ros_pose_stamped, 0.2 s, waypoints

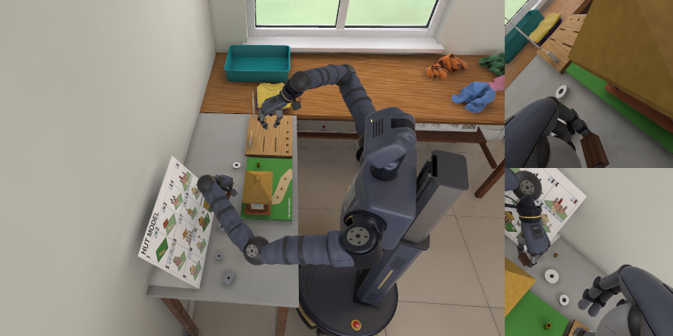R 478 -192 313, 0 0 -100, 95 31 0, 21, tips 15 29 124, 24 64 125, 6 65 125, -10 40 66, -21 39 60. L 610 11 49, 0 0 -100, 6 100 0, 20, tips 15 -23 124, 15 -72 125, 6 -44 64, -10 -41 57, -22 -41 52. Base. Camera 201 717 1187, 24 -59 -77, -94 -33 -4
right_pose: {position: {x: 0.4783, y: -0.1915, z: 0.3131}, orientation: {x: 0.588, y: 0.809, z: 0.000, w: 0.003}}
right_gripper: {position: 0.0206}
right_thumb: {thumb_x: 0.0152, thumb_y: 0.0289, thumb_z: 0.1242}
right_index: {index_x: 0.0239, index_y: 0.0645, index_z: 0.1254}
right_middle: {middle_x: 0.0060, middle_y: 0.0645, middle_z: 0.1251}
right_ring: {ring_x: -0.0099, ring_y: 0.0403, ring_z: 0.0660}
right_little: {little_x: -0.0215, little_y: 0.0393, little_z: 0.0597}
left_pose: {position: {x: 0.6097, y: 0.0112, z: 0.0486}, orientation: {x: 0.031, y: 1.000, z: 0.000, w: 0.001}}
left_gripper: {position: 0.0201}
left_thumb: {thumb_x: 0.0151, thumb_y: -0.0229, thumb_z: 0.1241}
left_index: {index_x: 0.0148, index_y: -0.0723, index_z: 0.1252}
left_middle: {middle_x: 0.0063, middle_y: -0.0436, middle_z: 0.0644}
left_ring: {ring_x: -0.0097, ring_y: -0.0406, ring_z: 0.0572}
left_little: {little_x: -0.0216, little_y: -0.0409, little_z: 0.0522}
base: {forward: 0.0000, left: 0.0000, turn_left: 0.000}

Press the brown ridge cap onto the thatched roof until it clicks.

right_pose: {position: {x: 0.4777, y: -0.1913, z: 0.3130}, orientation: {x: 0.588, y: 0.809, z: 0.000, w: 0.003}}
right_gripper: {position: 0.0200}
right_thumb: {thumb_x: 0.0152, thumb_y: 0.0290, thumb_z: 0.1242}
right_middle: {middle_x: 0.0060, middle_y: 0.0641, middle_z: 0.1250}
right_little: {little_x: -0.0213, little_y: 0.0392, little_z: 0.0591}
left_pose: {position: {x: 0.5963, y: 0.0054, z: 0.0911}, orientation: {x: 0.012, y: 1.000, z: -0.001, w: 0.001}}
left_gripper: {position: 0.0055}
left_thumb: {thumb_x: 0.0168, thumb_y: -0.0391, thumb_z: 0.1198}
left_index: {index_x: 0.0170, index_y: -0.0547, index_z: 0.1213}
left_middle: {middle_x: 0.0062, middle_y: -0.0441, middle_z: 0.0636}
left_ring: {ring_x: -0.0098, ring_y: -0.0411, ring_z: 0.0568}
left_little: {little_x: -0.0214, little_y: -0.0413, little_z: 0.0514}
